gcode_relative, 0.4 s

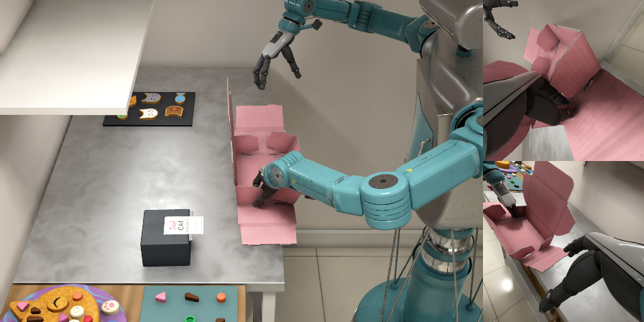R 499 -237 1045, -18 24 -96, 89 45 -5, 96, tips 15 -12 123, 21 106 124, 4 106 125. L 560 123 899, 41 1 -91, -6 100 -1, 0, tips 14 -38 124, 20 -49 125, 5 -51 124. Base. Camera 572 1429 2015, 2 -80 -60, -100 -2 0

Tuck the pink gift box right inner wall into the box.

T1 G91 G1 X17.0 Y-21.1 Z-64.2 A1.9 B6.6 C-15.5 S96.0
